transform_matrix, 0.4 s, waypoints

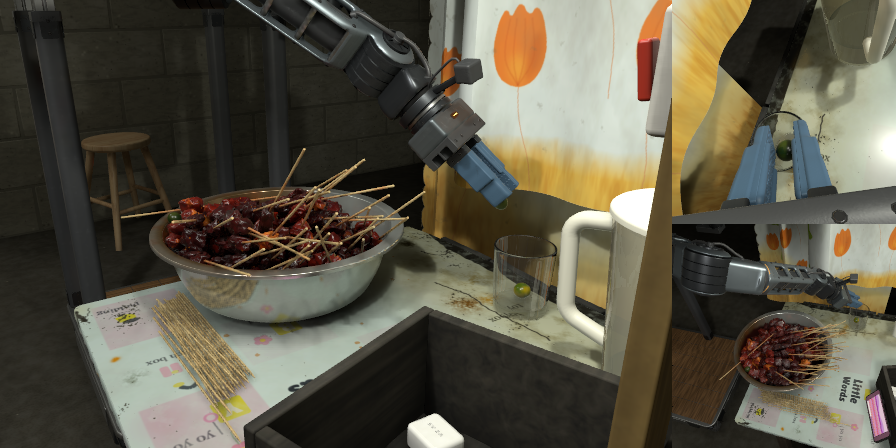R 973 133 173, 61 41 -67, 43 -89 -15, 18. Camera 1473 -416 393, -80 49 -35, 52 85 -1
matrix: 0.660 0.433 0.614 0.973 0.197 -0.888 0.415 0.133 0.725 -0.153 -0.672 0.173; gripper: 0.018

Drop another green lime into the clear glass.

matrix: 0.641 0.501 0.582 0.995 0.247 -0.852 0.462 0.157 0.727 -0.152 -0.670 0.122; gripper: 0.017
